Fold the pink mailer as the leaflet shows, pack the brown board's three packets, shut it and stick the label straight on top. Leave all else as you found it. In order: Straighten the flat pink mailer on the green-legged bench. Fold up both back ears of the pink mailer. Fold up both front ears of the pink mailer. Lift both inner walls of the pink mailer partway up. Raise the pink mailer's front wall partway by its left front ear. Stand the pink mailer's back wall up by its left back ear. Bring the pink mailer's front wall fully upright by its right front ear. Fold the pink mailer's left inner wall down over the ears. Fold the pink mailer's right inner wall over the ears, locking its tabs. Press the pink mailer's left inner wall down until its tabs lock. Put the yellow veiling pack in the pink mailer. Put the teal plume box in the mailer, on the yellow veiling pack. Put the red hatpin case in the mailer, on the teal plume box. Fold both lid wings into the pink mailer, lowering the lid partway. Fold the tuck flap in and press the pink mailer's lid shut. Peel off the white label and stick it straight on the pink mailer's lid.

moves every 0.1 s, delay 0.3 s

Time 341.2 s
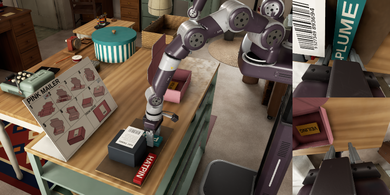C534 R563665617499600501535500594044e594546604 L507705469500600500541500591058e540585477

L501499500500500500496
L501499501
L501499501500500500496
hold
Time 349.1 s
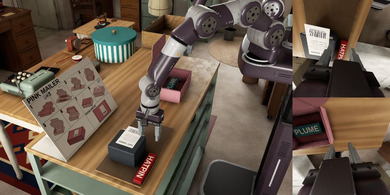C534 R563665617499600501535500594044e594546604 L501680441500600502591501459058e545572461

L499498490499501500500
hold
hold
L501499500
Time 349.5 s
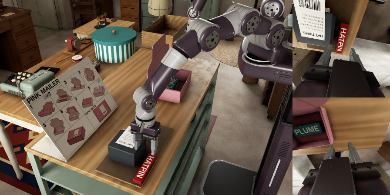C534 R563665617499600501535500594044e594546604 L498680430500600501591500459058e545577456

hold
hold
hold
hold
L502498502
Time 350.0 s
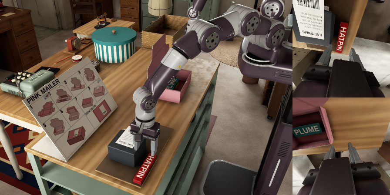C534 R563665617499600501535500594044e594546604 L498680429500600501591500459058e545578455

hold
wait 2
L497505493499500500488
L494513485
L492524481
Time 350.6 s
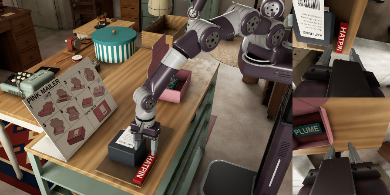C534 R563665617499600501535500594044e594546604 L498680430500600501591500459058e545577456

L492532482
L496540488
L500541496
L501531500
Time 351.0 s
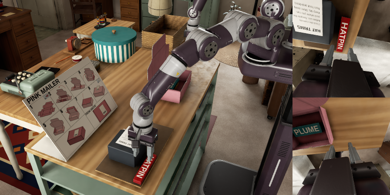C534 R563665617499600500535500594044e594546604 L496686425500600500591500459046e544587453

L501520501
L501509501e501509501
Le499498499
hold
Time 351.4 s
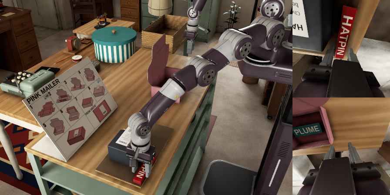C534 R563665617499600501535500594044e594546604 L494703421501600500591499459046e546613453

hold
L502499500500500501496
hold
L502498501500500500496
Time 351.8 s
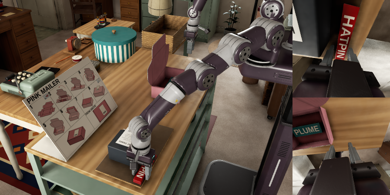C534 R563665617499600501535500594044e595546603 L494705422500600500591500459046e545612453

hold
L501498501500500500496
hold
L502499501500500500496
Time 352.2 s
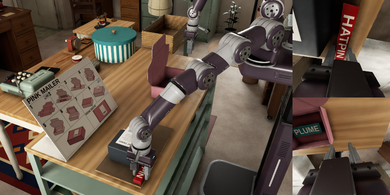C534 R563665617499600501535500594044e595546603 L494705421500600500591500458039e545611453

hold
L502499501500500500496
hold
L502496501
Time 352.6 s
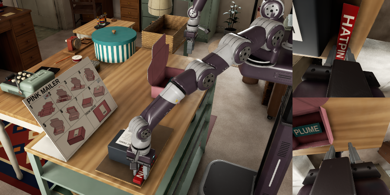C534 R563665617499600501535500594044e595546603 L494705421500600500591500458032e546612453

L502482500
L501464500500500500506e493451495
L502446501
L504436504
L505435512500499500500
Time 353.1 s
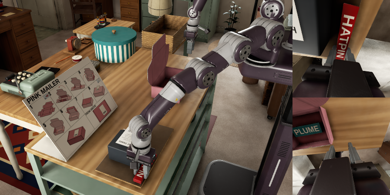C534 R563665617499600501535500594044e595546603 L494700421500600500591500458031e544601452

L508442524
L512466543
L515486558
L517497565501499499500
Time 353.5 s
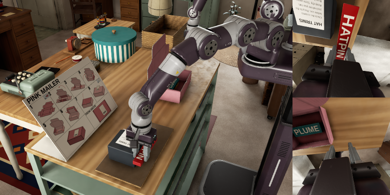C534 R564665617499600501535500594044e595546603 L495675424499600499591501459031e544572455

L517499567
L518500568
L518499568501499500500
L517499567
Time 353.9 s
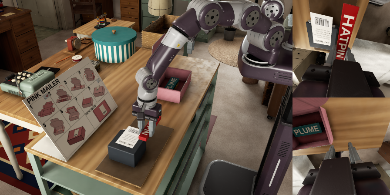C534 R563665617499600501535500594044e595546603 L500670445499600499592500460031e545561465

L517499568
L518499568501499499500
L518500568
L517500568501499500500
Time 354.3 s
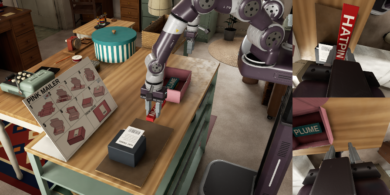C534 R563665617499600501535500594044e595546603 L507670473499600499592500461031e545553481

L517501566
L517503566
L517506567
L517509568
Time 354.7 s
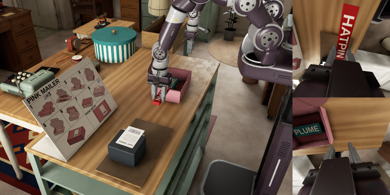C534 R563665617499600501535500594044e595546603 L514670505500600499593500463031e548550504

L517511566
L516514566502499500500
L516516564
L516518564
